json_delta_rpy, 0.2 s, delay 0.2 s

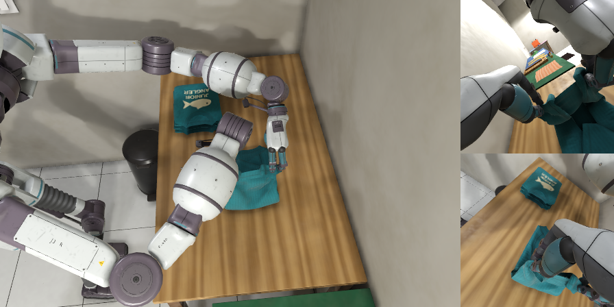R 701 -29 167, -2 -33 -94, 1 94 -33, 0, tips 21 44 154, 29 63 155, 4 58 152. L 858 -30 165, 0 -34 -94, -1 94 -34, 0, tips 22 -47 153, 30 -66 155, 4 -57 152. Base. Camera 684 -688 1181, 2 58 -81, 100 -9 -3

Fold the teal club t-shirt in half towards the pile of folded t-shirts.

{"right": {"position": {"x": 0.2, "y": 22.8, "z": -11.7}, "rotation": {"roll": -1.9, "pitch": 0.0, "yaw": 0.0}}, "left": {"position": {"x": -0.1, "y": 22.5, "z": -12.3}, "rotation": {"roll": -2.1, "pitch": -0.2, "yaw": 0.2}}}
